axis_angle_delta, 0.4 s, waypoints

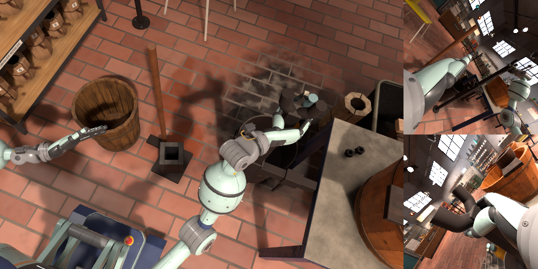R 742 -495 1054, 99 0 -10, -1 -100 -2, 45, tips 15 26 124, 21 102 125, 4 68 125, -12 75 122. L 468 46 800, -10 -100 0, -99 10 3, 28, tips 55 -104 75, 26 -140 101, 5 -154 102, -18 -145 97. Camera 291 -354 1719, 39 8 -92, 36 -93 7

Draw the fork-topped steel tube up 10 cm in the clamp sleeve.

right position: 0.0 0.0 1.1; rotation: 0.22 -0.01 -0.98 0.1; gripper: 3.9; thumb: 0.1 0.6 -0.1; index: 0.0 -0.2 0.1; middle: 0.0 -0.2 0.0; ring: 0.0 0.6 0.0
left position: 0.0 0.0 0.0; gripper: 2.9; thumb: 0.0 0.0 0.0; index: 0.1 -0.2 -0.3; middle: 0.0 0.0 0.0; ring: 0.0 0.0 0.0
